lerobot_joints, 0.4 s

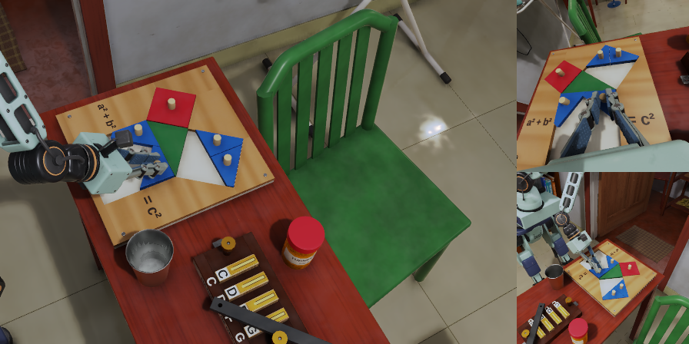R joints -41 53 -51 136 -34 -54 -130, 546 -13 43, 71 8 -70, 11 -99 0, 14. Torso joints 376. Camera 307 -559 1057, 35 37 -86, 84 -53 11
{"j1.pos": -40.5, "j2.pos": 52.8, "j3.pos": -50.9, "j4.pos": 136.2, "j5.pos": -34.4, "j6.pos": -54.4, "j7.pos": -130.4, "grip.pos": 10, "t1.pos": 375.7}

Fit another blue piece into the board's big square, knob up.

{"j1.pos": -40.3, "j2.pos": 53.3, "j3.pos": -50.7, "j4.pos": 135.6, "j5.pos": -34.2, "j6.pos": -54.0, "j7.pos": -130.2, "grip.pos": 0, "t1.pos": 375.6}
